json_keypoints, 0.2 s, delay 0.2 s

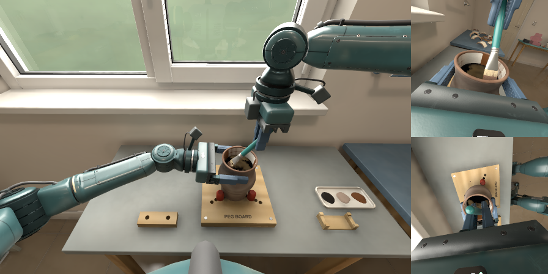R 423 -129 242, 0 0 -100, -100 -5 0, 11. L 434 -97 150, -1 -99 -12, -100 1 0, 93. Base. Head 0 40. Camera 114 0 518, 77 0 -64, 0 -100 0
{"right": {"points": [422.4, -128.5, 361.8, 438.0, -127.9, 241.8, 407.0, -129.5, 241.8]}, "left": {"points": [435.1, 22.6, 163.9, 377.6, -96.0, 149.7, 490.4, -97.1, 149.5]}, "base": [0.0, 0.0, 0.000], "head": [-0.001, 0.698]}

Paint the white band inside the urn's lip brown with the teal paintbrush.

{"right": {"points": [439.6, -144.8, 361.7, 447.2, -138.6, 241.7, 430.7, -150.4, 241.8]}, "left": {"points": [434.9, 22.4, 163.9, 382.6, -96.4, 149.8, 485.4, -97.1, 149.5]}, "base": [-0.1, 0.1, 0.000], "head": [-0.003, 0.697]}
